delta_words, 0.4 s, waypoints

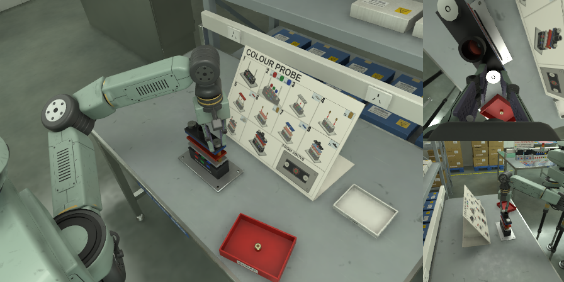R -62 663 640, 0 100 0, 98 0 19, 23. Base. Camera 820, -8 72 69, 99 11 0

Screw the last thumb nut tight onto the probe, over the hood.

R away 1 ccw 1 open 15 B500500500
